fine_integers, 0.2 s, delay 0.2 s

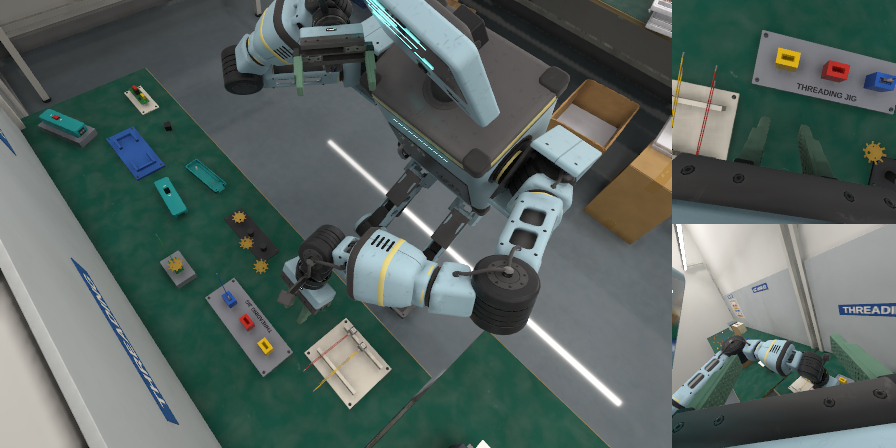R 383 -69 1254, 60 80 -7, 79 -60 -10, 110. L 598 81 858, 34 1 -94, -1 -100 -1, 36. Base. Camera 768 334 1702, -38 -37 -85, -75 66 6
38278,-6903,125419,-17475,-7665,-15500,11000,59826,8086,85777,-30853,199,-5421,3566,0,0,0

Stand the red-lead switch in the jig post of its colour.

38294,-6914,125416,-17478,-7664,-15504,11000,56893,14342,85833,-31279,370,1240,3566,1,4,0
